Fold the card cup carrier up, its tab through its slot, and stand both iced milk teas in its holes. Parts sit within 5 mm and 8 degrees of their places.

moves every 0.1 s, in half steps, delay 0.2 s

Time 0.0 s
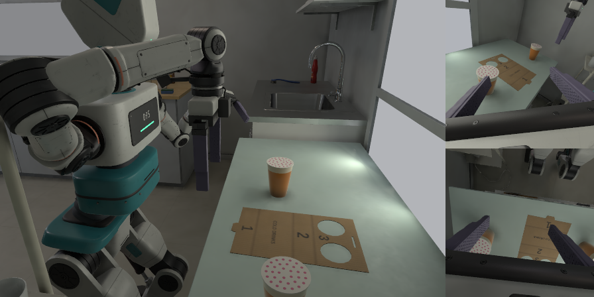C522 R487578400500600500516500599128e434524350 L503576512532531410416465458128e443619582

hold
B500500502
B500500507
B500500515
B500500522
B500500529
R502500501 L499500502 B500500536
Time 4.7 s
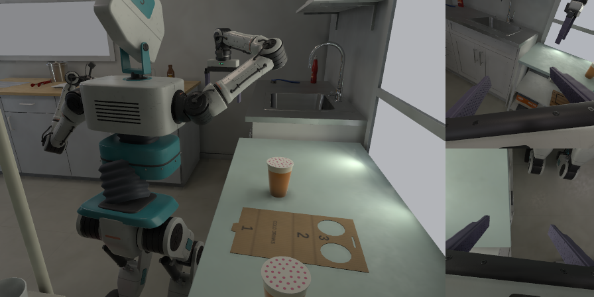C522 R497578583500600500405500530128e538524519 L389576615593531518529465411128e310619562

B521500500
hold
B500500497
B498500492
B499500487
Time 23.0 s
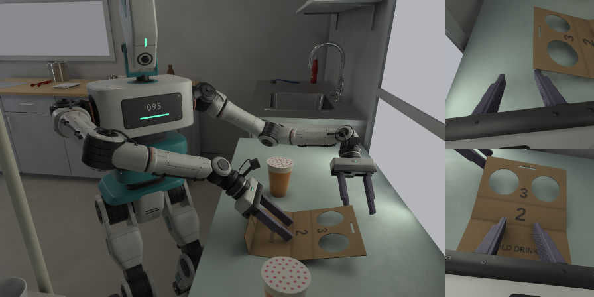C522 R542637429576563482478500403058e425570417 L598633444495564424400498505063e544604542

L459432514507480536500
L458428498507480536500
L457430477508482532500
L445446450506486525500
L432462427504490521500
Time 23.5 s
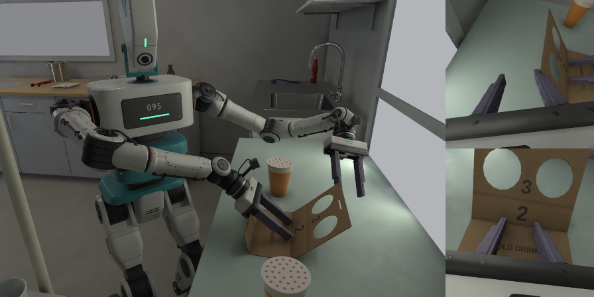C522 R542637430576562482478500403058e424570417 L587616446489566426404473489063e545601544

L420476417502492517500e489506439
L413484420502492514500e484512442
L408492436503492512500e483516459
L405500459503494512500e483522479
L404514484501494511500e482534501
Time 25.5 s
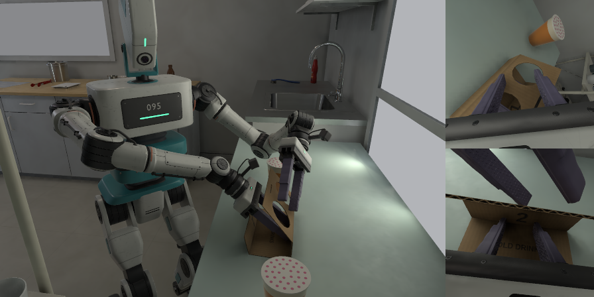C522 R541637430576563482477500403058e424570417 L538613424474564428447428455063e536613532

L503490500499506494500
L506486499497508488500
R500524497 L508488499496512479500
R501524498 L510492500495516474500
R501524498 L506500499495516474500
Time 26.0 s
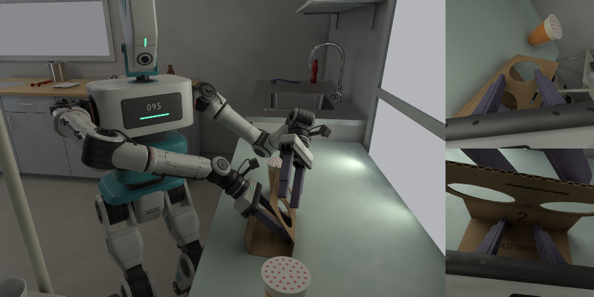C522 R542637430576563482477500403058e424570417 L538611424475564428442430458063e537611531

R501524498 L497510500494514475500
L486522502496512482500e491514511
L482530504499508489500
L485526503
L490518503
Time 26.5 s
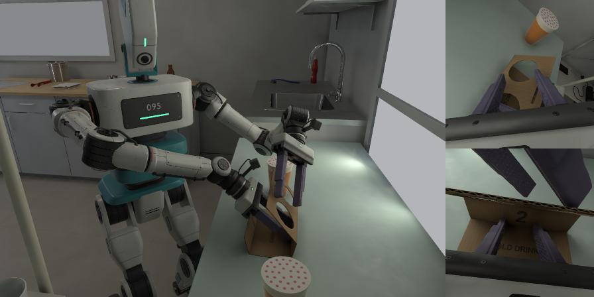C522 R542637429576563482477500403058e425570417 L537611425480566428422444470063e538611533

hold
L498506499
R500524497
hold
L501506498
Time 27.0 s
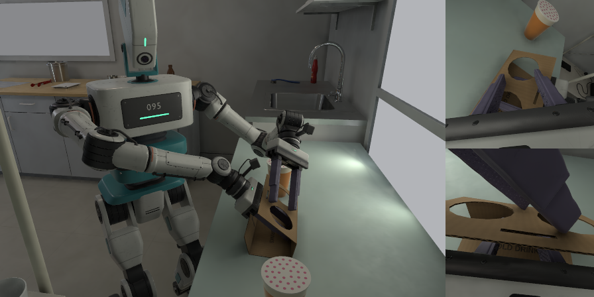C522 R542637429576563482477500403058e425570417 L535615426481566428421446471063e537613535

L502504497503496510500
L506504495505490519500
L511502493507484531500
L513500493509480537500
L512502494509482535500
L509502495506488525500
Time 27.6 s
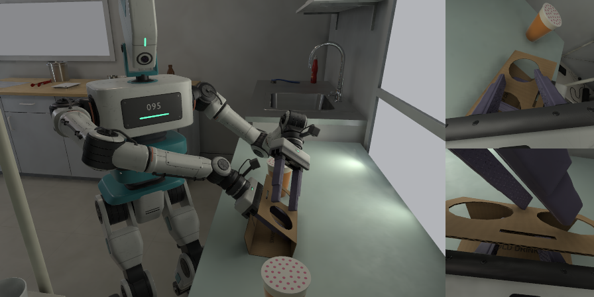C522 R542637429576563482477500403058e425570417 L536614425478566428430438465063e536613534

L505504496503494515500
hold
hold
hold
R494524501 L498506499
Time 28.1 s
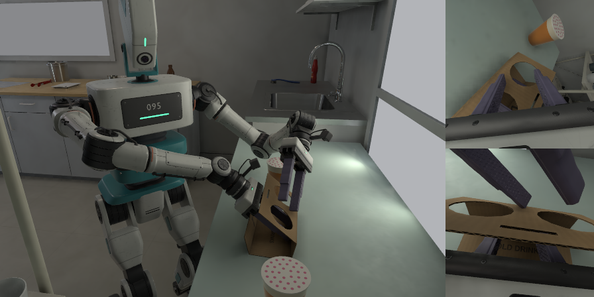C522 R542637429576563482477500403058e425570417 L538614424473564428446428456063e536613532

R486524502502502504500
R474524505 L496508499
R464522507 L492510501
R462520506e483492487 L490512500
R464514507501500506508e484488488 L490514500
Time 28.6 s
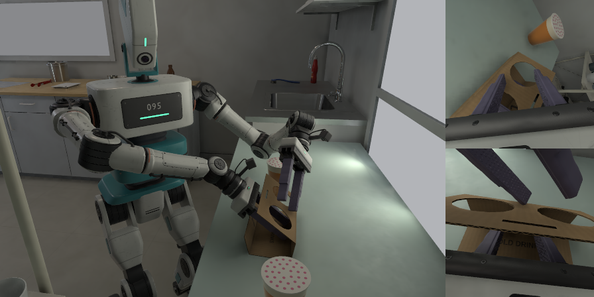C522 R539637430576562481476500403058e423570416 L537614425473564428446428456062e536613532

R463498509 L493514499
R457478507 L496512499
R449450511
R438440515 L498506499
R431448517e452458478 L498508499
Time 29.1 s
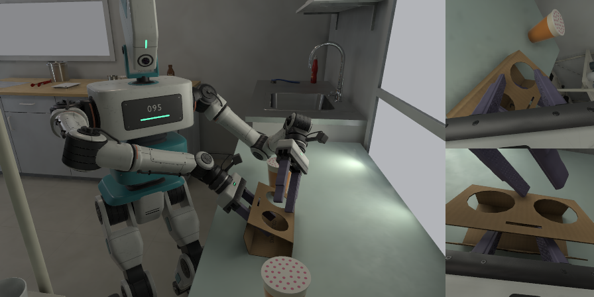C522 R528634432575564482476500403066e416567411 L535615425473564428446428456062e535615533

R427466519e452468480 L498508499
R439498516 L498508499
R460528509 L498510499
R492540501
R515538497 L500510497
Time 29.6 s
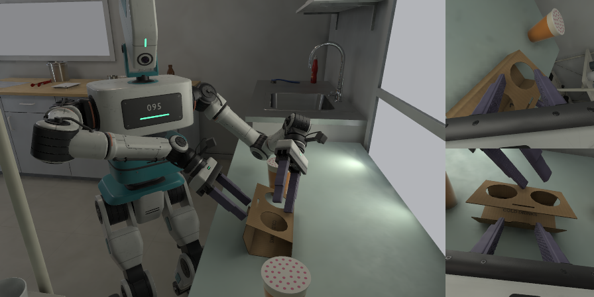C522 R511626437575564482476500403066e404559406 L534615425473564428446428456062e535615533

R522526494
R519512495
hold
hold
hold
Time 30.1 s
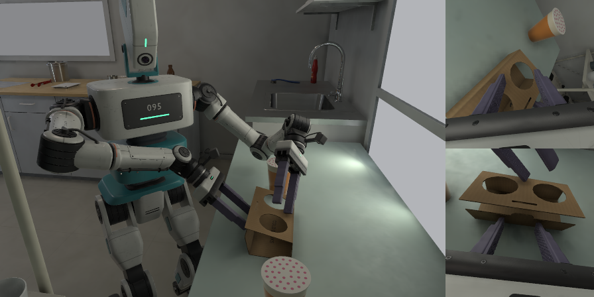C522 R514633436574564482476500403066e406566406 L534616425473564428446428456062e535615533

R504500498 L501508498
R508500496 L500510500
R510500497e508492503
R507500498 L501510498
R507500498
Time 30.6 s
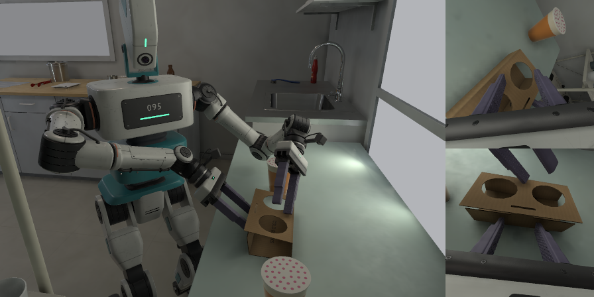C522 R515632436574564482476500403066e406566406 L534616425473564428446428456062e535615533

R505504496
R505502496 L501510498
L501508498
R503500500
hold
R494502501 L498510499
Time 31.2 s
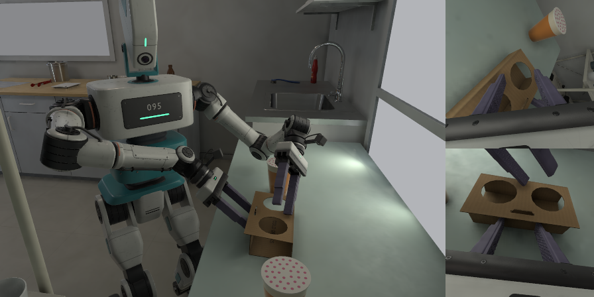C522 R516632435574564482477500403066e408565407 L534617425473564428446428456062e534615534

R485502503
R484502505 L500512500
R489500501 L500516500
R493500502 L500520500
R494502501 L498524499
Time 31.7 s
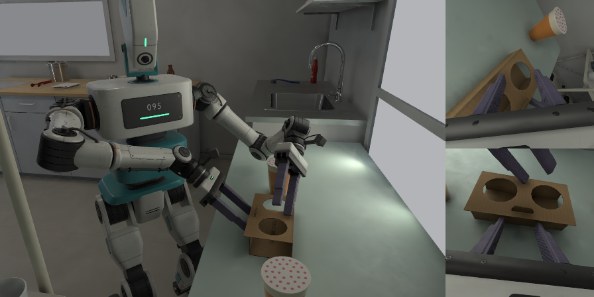C522 R513632436575564482476500403066e406565406 L534617425473563428446428457062e534615534

L498526499
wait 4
R502502497
hold
hold
hold
R494500501 L498518499
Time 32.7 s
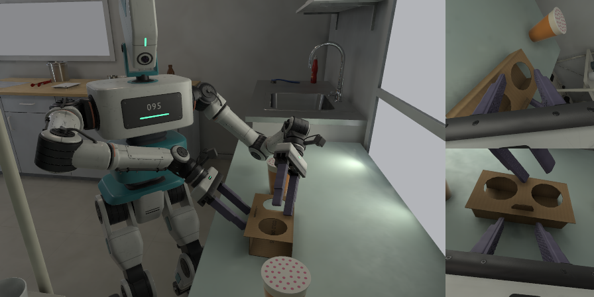C522 R512633436575564482476500403066e405565406 L534618425473563427446428457061e534616535

R484496501 L500510500504500501500
R475484496500502500500 L501490506502504497500
R473470486500504500540e472474491 L505468516499508489500
R481450465502510501540e471456492 L512450537493516477500
R494432439500514500540e472446496 L515450562490526467540
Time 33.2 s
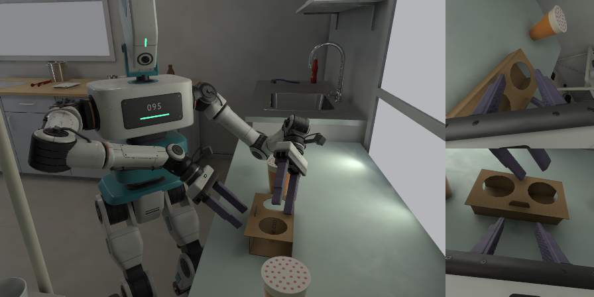C522 R509631436574564481476500403066e402564405 L534617426473564428445429457063e535615534

R507424419500518500540e479444501 L517460586485534461540e513482571
R515426405500520500540e485448503 L519476603485540458540e504490592
R520440396500522500540 L520486612483542457540e500490598
R520456386500522500532 L520488614483542457529e491492597
R522472380500522500500 L519486613485542458500e482496585
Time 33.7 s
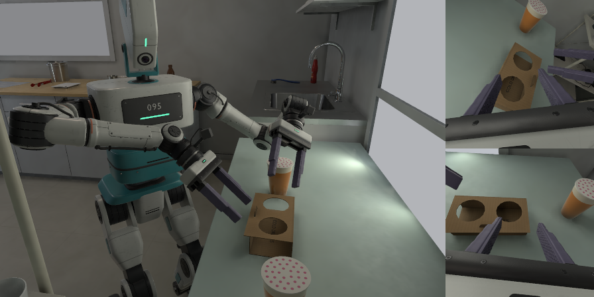C522 R509611415571564470461500408087e396551404 L539605448475565428414451486090e539610549

R523480376500520500500 L520486612486540459500e474502569
R522484380499518502500 L519488609488536463500e471510554
R520482386497516500500 L519490603489530469500e472506552
R517482399498514499500 L515490588492522478500e478496551
R515480415500512500500 L512492570495516486500e483488548
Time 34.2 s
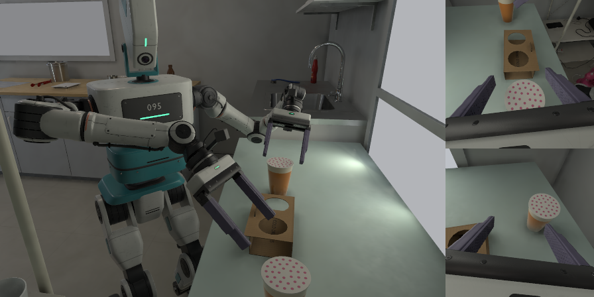C522 R515604382563565457444500417108e398548405 L544602478474564428404489524109e533611571

R512484439 L508496545499510492500e490486535
R508490463498504499500 L506500522e495490519
R503496482 L502500507500502500500e499494507
L502500501500500500500
hold
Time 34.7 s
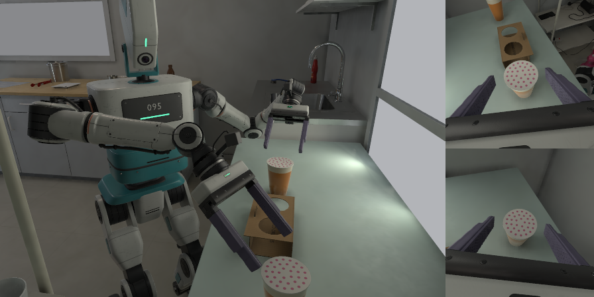C522 R519600365560565453438500421108e404549407 L546600492473564428406500534109e529609581

hold
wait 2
L499498502
R499500502
hold
hold
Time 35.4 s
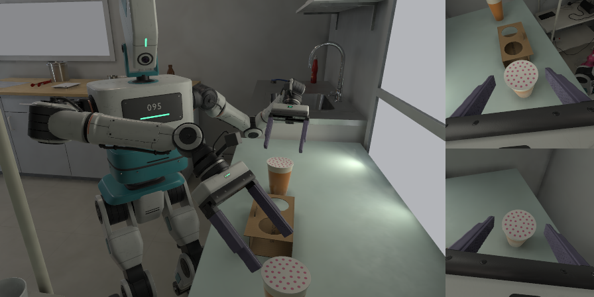C522 R519600365560564452438500422108e404549407 L546600492473564428406500534109e529609582

R500500500
hold
R502506497500500500497 L498506496500500500497
R509518492 L495518486
R519534485 L491534475
R527546478500500500497 L489546469
R527548478 L487548467500500500497
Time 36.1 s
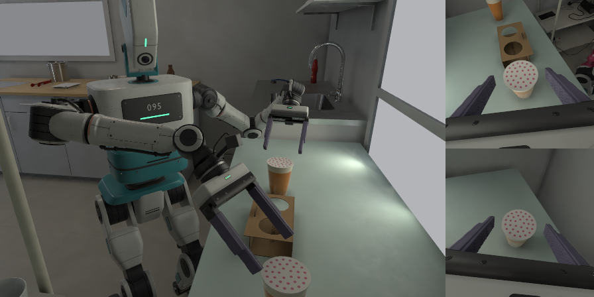C522 R519601364560564452438500422105e405550407 L545601491473564428406500535107e528609581

R523544480500500500497 L488544470
R517532485 L489532479500500500497
R512518491500500500497 L494518488
R505508496 L498508496498500499497
R501504498498500499497 L500504497
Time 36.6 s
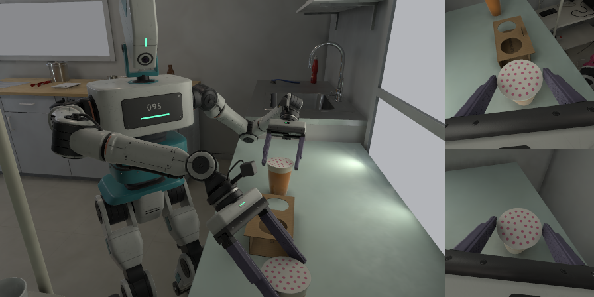C522 R526613359560565453438500422099e413559410 L542613483473564428406499535100e525614580

L501500498500500500497
R500500500500502500497 L500498500
L500500500500500500497
R500498500500500500497
L500500500500500500497
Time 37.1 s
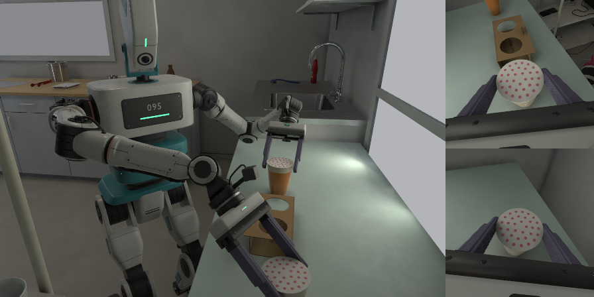C522 R526614358560564452438500422090e414560410 L542614482473564428406500535094e525614580

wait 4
R500496500
hold
hold
R500488503
R499480504
R500464513
